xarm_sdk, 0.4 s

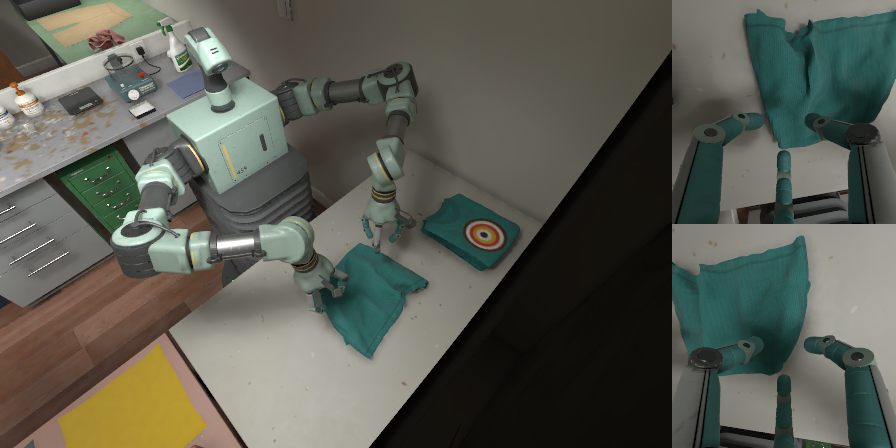R 563 -119 109, 17 15 -97, -49 -84 -21, 54, tips 0 -35 147, 30 17 147, -30 17 147. L 548 95 109, 11 -15 -98, 49 -85 19, 54, tips 0 35 147, 30 -17 147, -30 -17 147. Base. Camera 903 -347 901, -48 39 -78, 69 72 -6
right.set_servo_cartesian([563.3, -119.3, 108.6, -167.7, -4.0, -31.1])
right.set_gripper_position(321)
right.move_thumb(0.0, -35.2, 146.9)
right.move_index(30.1, 17.0, 146.5)
right.move_middle(-30.1, 17.4, 146.8)
left.set_servo_cartesian([548.5, 95.0, 109.5, 169.0, -1.2, 30.4])
left.set_gripper_position(322)
left.move_thumb(0.0, 35.2, 146.8)
left.move_index(30.1, -17.4, 146.6)
left.move_middle(-30.1, -17.4, 147.0)
base.move(0.0, 0.0, 0.0)

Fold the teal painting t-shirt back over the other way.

right.set_servo_cartesian([610.5, -132.9, 111.1, -170.9, -4.1, -15.3])
right.set_gripper_position(352)
right.move_thumb(0.0, -37.7, 146.9)
right.move_index(31.8, 18.8, 146.5)
right.move_middle(-32.5, 18.7, 146.9)
left.set_servo_cartesian([595.9, 104.4, 112.4, 171.5, -1.0, 14.8])
left.set_gripper_position(353)
left.move_thumb(0.0, 37.5, 146.8)
left.move_index(32.5, -18.6, 146.6)
left.move_middle(-32.5, -18.6, 147.0)
